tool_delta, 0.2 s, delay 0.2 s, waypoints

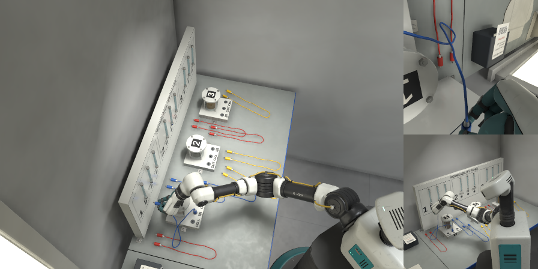R -200 1573 637, -76 55 34, -10 42 -90, 1, tips 16 35 124, 16 59 126, 7 45 62, -10 43 56, -22 42 50. Base. Camera 1762, -1 85 53, 100 1 0

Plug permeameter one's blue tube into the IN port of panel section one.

R491499516500499500499t502517494i503482493m500500500r500500500l501499501 B500499500
